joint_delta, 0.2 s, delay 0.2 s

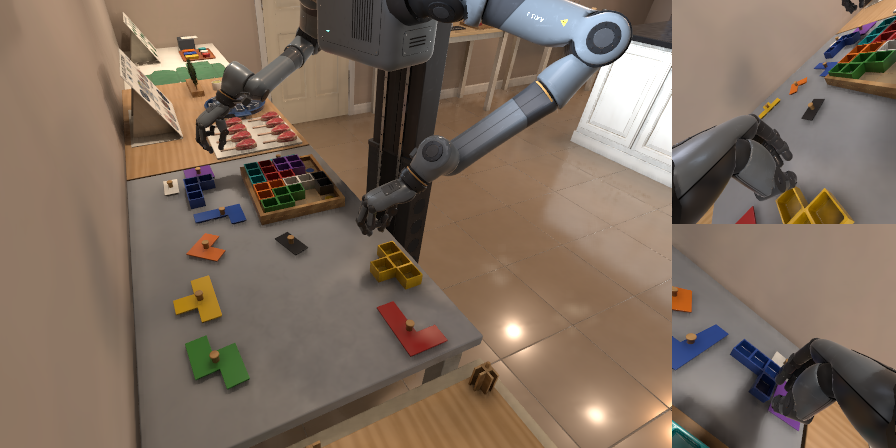R joints -31 42 -17 126 -1 -54 51, 387 -324 131, 1 1 -100, 97 -23 1, 15, tips 16 31 123, 25 63 125, 6 62 125, -13 41 67. L joints -49 69 -24 126 -25 -12 62, 267 266 110, 7 -5 -100, -89 44 -8, 15, tips 17 -31 123, 25 -63 125, 6 -63 125, -13 -41 67. Torso joints 888. Base. Camera 801 772 674, -50 -62 -61, -77 63 0

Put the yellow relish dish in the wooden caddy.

R501500500499500500500501t500500500i500500500m500500500r500500500 L467378549412487526497499t500500500i500499500m500500500r500500499 B500500500
